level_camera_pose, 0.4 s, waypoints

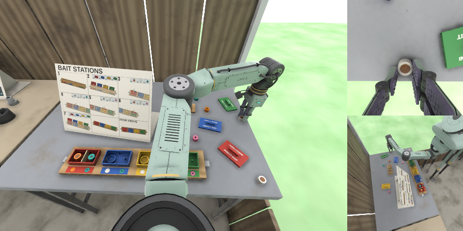R 352 489 476, 0 100 0, 3 0 100, 24. Base. Camera 523, 0 72 70, 100 0 0
R588622369500600500503500600024 B500500500

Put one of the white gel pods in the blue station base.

R582609367500600500503500600020
